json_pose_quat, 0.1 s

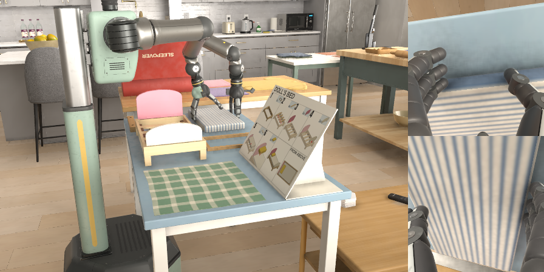R 498 134 57, 28 -2 -96, -96 4 -28, 126, tips 0 -76 145, 23 75 147, 0 75 146, -23 75 146. L 657 125 35, 1 0 -100, -26 -96 0, 76, tips 0 48 145, 23 -46 147, 0 -46 147, -23 -47 146. Base. Camera -83 -1660 534, 28 91 -31, 95 -31 -3
{"right": {"position": [0.498, 0.134, 0.057], "rotation": [0.096, -0.686, 0.714, -0.103], "gripper": 0.126, "thumb": [0.000, -0.076, 0.145], "index": [0.023, 0.075, 0.147], "middle": [0.000, 0.075, 0.146], "ring": [-0.023, 0.075, 0.146]}, "left": {"position": [0.657, 0.125, 0.035], "rotation": [0.002, 0.991, -0.133, 0.004], "gripper": 0.076, "thumb": [0.000, 0.048, 0.145], "index": [0.023, -0.046, 0.147], "middle": [0.000, -0.046, 0.147], "ring": [-0.023, -0.047, 0.146]}, "base": [0.000, 0.000, 0.000]}

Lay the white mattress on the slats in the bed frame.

{"right": {"position": [0.500, 0.134, 0.073], "rotation": [0.097, -0.685, 0.714, -0.104], "thumb": [0.000, -0.075, 0.145], "index": [0.023, 0.073, 0.147], "middle": [0.000, 0.072, 0.147], "ring": [-0.023, 0.073, 0.147]}, "left": {"position": [0.656, 0.125, 0.050], "rotation": [0.001, 0.991, -0.134, 0.003], "gripper": 0.078, "thumb": [0.000, 0.049, 0.145]}}
